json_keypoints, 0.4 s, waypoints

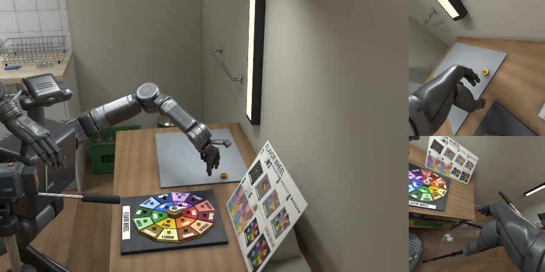R 266 -275 394, -1 1 -100, 100 0 -1, 96, tips 15 -12 123, 21 106 124, 4 106 125, -13 107 122, -28 104 102. L 600 303 95, 0 0 -100, -5 -100 0, 42, tips 15 -18 124, 23 -77 125, 6 -75 125, -10 -40 66, -21 -39 59. Base. Camera 1021 -1233 997, -25 87 -43, 96 28 -1
{"right": {"points": [267.2, -275.7, 513.6, 208.4, -274.8, 394.0, 324.4, -274.7, 393.2], "thumb": [15.0, -12.0, 123.1], "index": [21.1, 105.7, 124.2], "middle": [4.0, 106.3, 125.3], "ring": [-12.5, 106.7, 121.6], "little": [-28.2, 104.4, 102.2]}, "left": {"points": [600.6, 302.6, 214.6, 598.8, 271.4, 94.6, 601.8, 333.8, 94.6], "thumb": [15.3, -18.3, 124.2], "index": [23.2, -76.8, 125.1], "middle": [5.8, -74.8, 124.9], "ring": [-9.9, -40.3, 65.5], "little": [-21.2, -38.9, 59.0]}, "base": [0.0, 0.0, 0.000]}

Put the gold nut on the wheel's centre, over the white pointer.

{"right": {"points": [267.6, -274.9, 513.6, 208.7, -274.2, 394.1, 324.7, -274.0, 393.2], "thumb": [14.9, -12.0, 123.1]}, "left": {"points": [627.2, 385.9, 182.6, 625.7, 355.3, 62.6, 627.9, 416.7, 62.6], "thumb": [14.3, -18.7, 124.2], "index": [23.2, -76.0, 125.2], "middle": [5.8, -74.9, 124.9], "ring": [-9.9, -40.3, 66.7], "little": [-21.0, -38.8, 59.0]}}
